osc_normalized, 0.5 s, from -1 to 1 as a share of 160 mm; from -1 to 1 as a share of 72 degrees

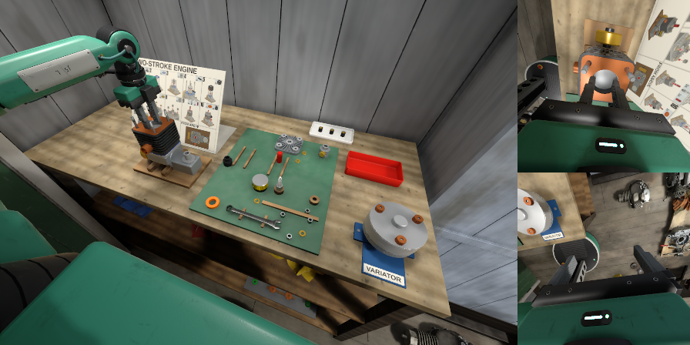R 397 -423 254, 0 0 -100, 0 -100 0, 110. L 523 545 190, 0 0 -100, 100 0 0, 31. Base. Head 22 46. Camera 127 30 548, 64 26 -73, 37 -93 0

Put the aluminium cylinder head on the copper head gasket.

[0.000, 0.000, 0.000, 0.000, 0.000, 0.000, -1.00, 0.001, 0.008, 0.000, -0.003, 0.001, 0.000, 0.65, -0.002, 0.000, 0.001, 0.000, 0.000]
